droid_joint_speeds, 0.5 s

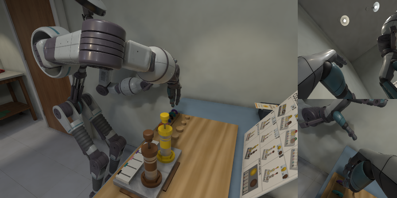R joints 127 19 -114 113 87 -30 3, 532 182 101, 0 -1 -100, -1 100 -1, 13, tips 21 42 153, 34 75 154, 9 74 154. L joints -9 13 17 141 12 21 5, 477 313 249, 100 -1 -2, -2 9 -100, 119, tips 21 14 152, 30 -130 154, 6 -130 154. Torso joints 424. Base. Camera 876 -690 543, -47 79 -40, 87 49 -5

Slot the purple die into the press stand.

[-0.06, -0.03, -0.06, -0.05, -0.09, 0.06, 0.01, 0.95, 0.001, 0.008, -0.001, 0.000, -0.007, 0.000, 0.000, -0.008, 0.000, 0.01, 0.00, 0.01, 0.02, 0.00, -0.01, 0.00, 0.00, 0.000, 0.000, 0.000, 0.000, 0.000, 0.000, 0.000, 0.000, 0.000, -0.007, 0.000, 0.000, 0.000]
